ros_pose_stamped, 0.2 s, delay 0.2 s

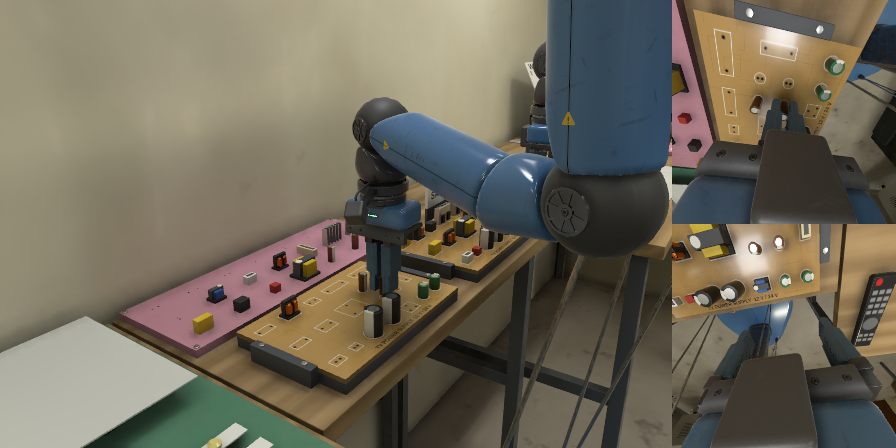R 231 -250 93, 0 0 -100, 0 -100 0, 94. L 332 119 35, 0 0 -100, -100 0 0, 11. Camera -67 723 382, 59 -74 -34, -79 -61 -4
right_pose: {position: {x: 0.2307, y: -0.2501, z: 0.0933}, orientation: {x: 1.000, y: 0.000, z: 0.000, w: 0.000}}
right_gripper: {position: 0.0940}
left_pose: {position: {x: 0.3321, y: 0.1193, z: 0.0348}, orientation: {x: 0.707, y: -0.707, z: -0.001, w: 0.001}}
left_gripper: {position: 0.0112}

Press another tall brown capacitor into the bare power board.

right_pose: {position: {x: 0.2303, y: -0.2502, z: 0.0932}, orientation: {x: 1.000, y: 0.000, z: 0.000, w: 0.000}}
left_pose: {position: {x: 0.3319, y: 0.1192, z: 0.0363}, orientation: {x: 0.707, y: -0.707, z: 0.000, w: 0.001}}
left_gripper: {position: 0.0057}
